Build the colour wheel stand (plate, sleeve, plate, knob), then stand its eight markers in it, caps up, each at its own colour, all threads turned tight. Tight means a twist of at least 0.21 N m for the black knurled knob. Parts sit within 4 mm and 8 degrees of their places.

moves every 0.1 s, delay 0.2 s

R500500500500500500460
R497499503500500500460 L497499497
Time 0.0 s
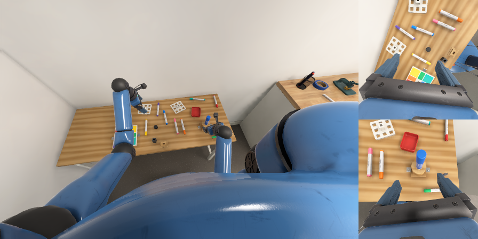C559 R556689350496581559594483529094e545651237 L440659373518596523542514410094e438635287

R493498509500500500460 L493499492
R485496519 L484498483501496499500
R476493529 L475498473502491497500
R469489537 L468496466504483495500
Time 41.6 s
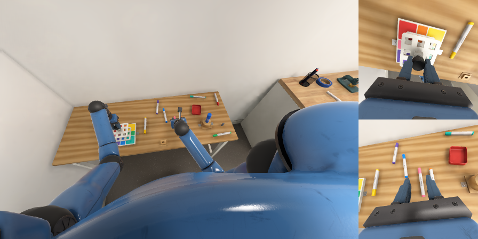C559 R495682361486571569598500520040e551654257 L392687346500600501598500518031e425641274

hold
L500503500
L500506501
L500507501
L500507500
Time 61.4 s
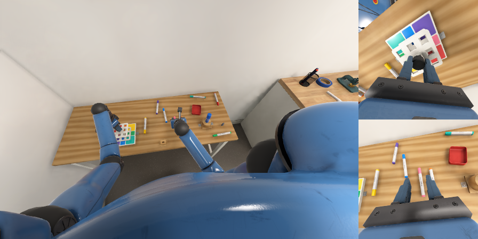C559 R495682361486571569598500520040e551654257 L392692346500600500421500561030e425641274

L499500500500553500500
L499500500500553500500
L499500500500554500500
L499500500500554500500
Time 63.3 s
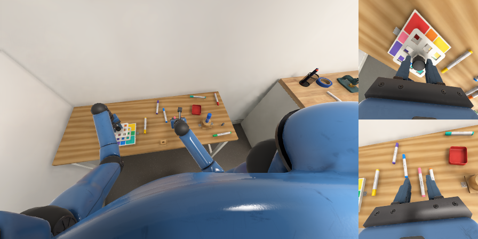C559 R495682361486571569598500520040e551654257 L392692346500600500577500563039e426641274

L500500500500447500500
L500500500500446500500
L501500500500446500500
L501500500500446500500
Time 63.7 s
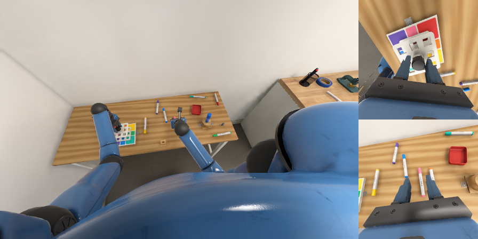C559 R495682361486571569598500520040e551654257 L392692346500600500515500599039e425641274

L500500500500446500500
L500499500500447500500
L500499500500446500500
L500500499500446500500
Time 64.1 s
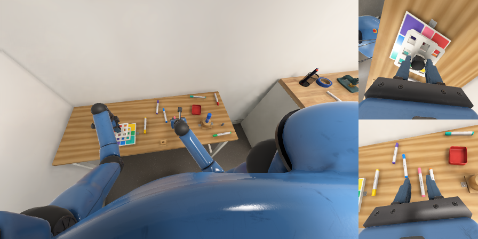C559 R495682361486571569598500520040e551654257 L392692346500600500446500584039e425641274

L500500499500446500500
L500500500500447500500
L500500500500447500500
L500499500500446500500
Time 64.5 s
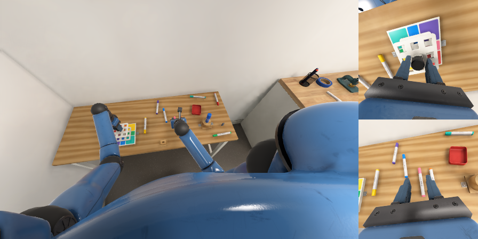C559 R495682361486571569598500520040e551654257 L392692346500600500401500517039e425641274

L500499500500446500500
L500500500500446500500
L500500500500446499500
L500500500500447500500
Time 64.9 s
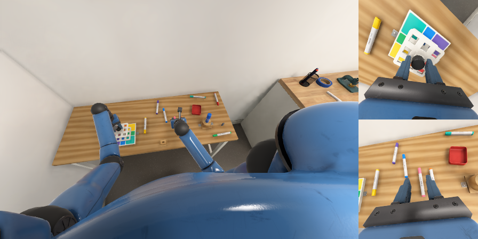C559 R495682361486571569598500520040e551654257 L392692346500600500427500431039e425641274

L500500500500447500500
L501500500500446500500
L500499499500446500500
L500499499500447500500
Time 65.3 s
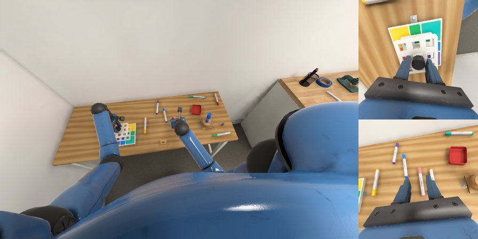C559 R495682361486571569598500520040e551654257 L392692346500600500501500400039e425641274

L500500500500446500500
L500500500500446500500
L500499500500447500500
L500500500500459500500
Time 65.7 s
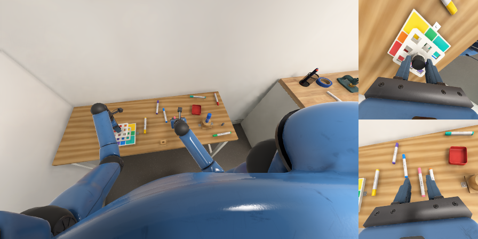C559 R495682361486571569598500520040e551654257 L392692346500600500575500434039e425641274

L500500500500480500500
hold
hold
L501499500500501500461
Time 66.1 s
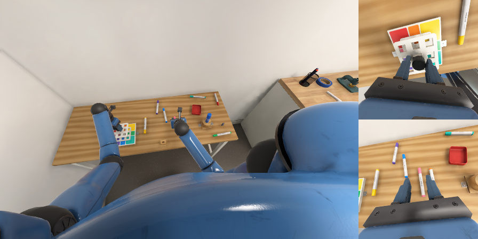C559 R495682361486571569598500520040e551654257 L392692346500600500597500476039e425641274

hold
L500500500
hold
hold
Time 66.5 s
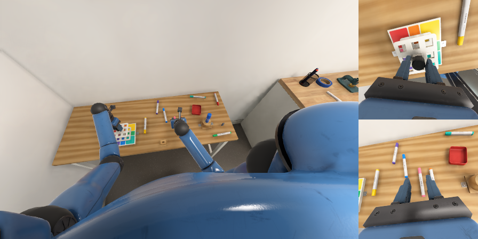C559 R495682361486571569598500520040e551654257 L392692346500600500597500475039e425641274

hold
hold
hold
L499500500500512501500
L499500500501534501500
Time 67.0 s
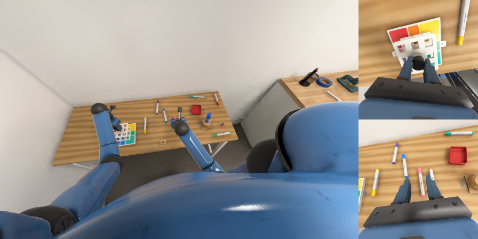C559 R495682361486571569598500520040e551654257 L392692346501600500597499475030e425641274

L499500500501549500500
L499500500500553500500
L499500500500554501500
L499500500500554500500
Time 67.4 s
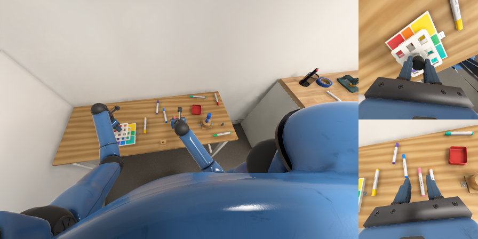C559 R495682361486571569598500520040e551654257 L392692346500600500570500429030e425641274

L499500500500553500500
L499500500500554500500
L499500500500554500500
L499500500500554500500
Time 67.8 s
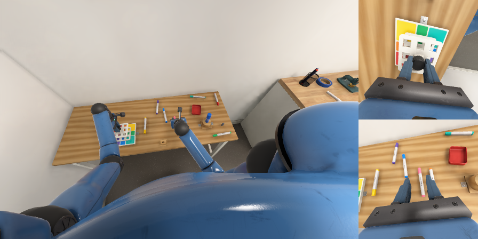C559 R495682361486571569598500520040e551654257 L392692346500600500505500400030e425641274

L499500500501554500500
L499500500501554500500
L499500500500554500500
L499500500500554500500
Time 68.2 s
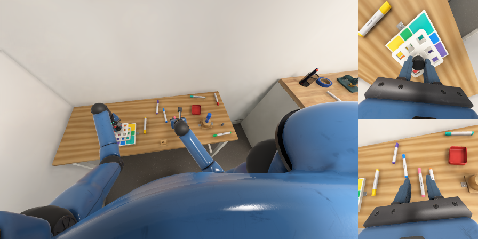C559 R495682361486571569598500520040e551654257 L392692346500600500423500437030e425641274

L499500500500553500500
L499500500500554500500
L499500500500554500500
L499500500500553500500
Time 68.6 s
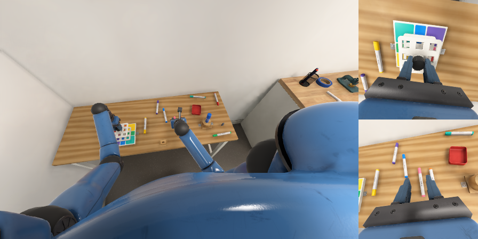C559 R495682361486571569598500520040e551654257 L392692346500600500401500514030e425641274

L499500500500553499500
L499500500500554499500
L499500500500554500500
L499500500500554500500
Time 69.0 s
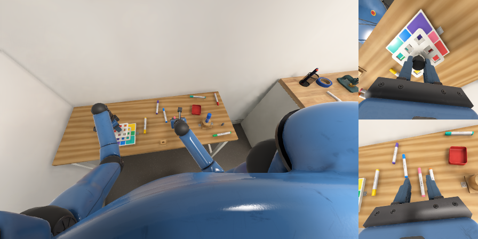C559 R495682361486571569598500520040e551654257 L392692346500600500443500582030e425641274

L499500500500554500500
L499500500500554500500
L499500500500554500500
L499500500500554500500
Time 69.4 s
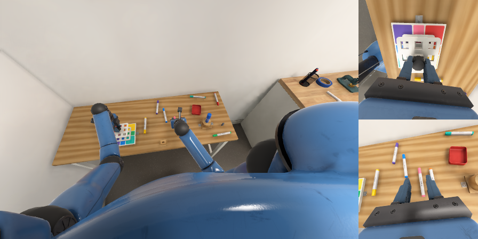C559 R495682361486571569598500520040e551654257 L392692346500600500522500598030e425641274

L499500500500541500500
L499500500500519500500
hold
hold
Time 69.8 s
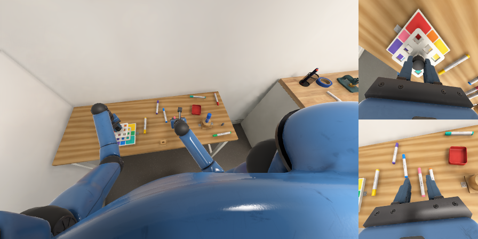C559 R495682361486571569598500520040e551654257 L392693346500600500578500562030e425641274

L499500500500500500510
L499500500500500500509
hold
hold
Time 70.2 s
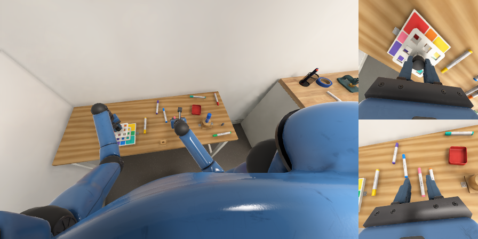C559 R495682361486571569598500520040e551654257 L392693346500600500580500561030e425641274

L500500500500496500500
L501499500500477500500
L501499499500456500500
L501500499500448500500
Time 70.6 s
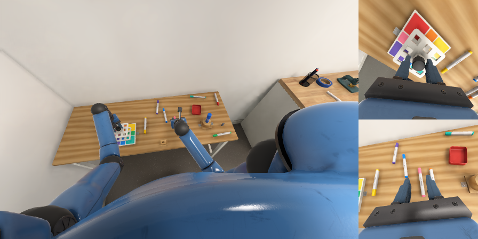C559 R495682361486571569598500520040e551654257 L392693346500600500578500563040e425641274

L500500500500446500500
L500500500500446500500
L500500500500446500500
L500500500500446500500
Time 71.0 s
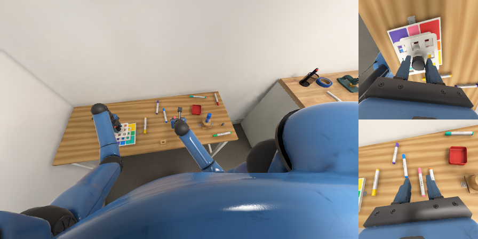C559 R495682361486571569598500520040e551654257 L392693346500600500515500599039e425641274

L500499500500447500500
L500499500500447500500
L500499500499446500500
L500500500499446500500
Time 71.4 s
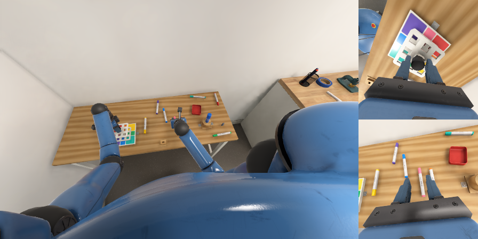C559 R495682361486571569598500520040e551654257 L392693346500600500438500578039e425641274

L500500500500446500500
L500500499500446500500
L500500499500447500500
L500500500500447500500
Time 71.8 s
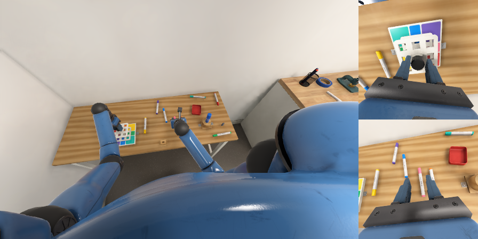C559 R495682361486571569598500520040e551654257 L392692346500600500400500507039e425641274

L500499500500446500500
L500499500500446500500
L500500500500446500500
L500500500500446500500
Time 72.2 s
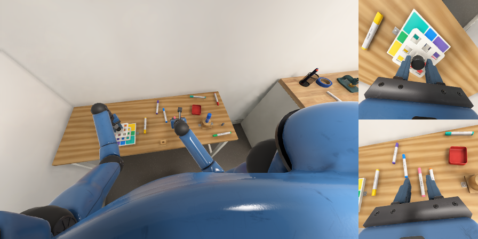C559 R495682361486571569598500520040e551654257 L392692346500600500427500431039e425641274

L500500500500446500500
L501499500500447500500
L501499499500447500500
L500500499500446500500
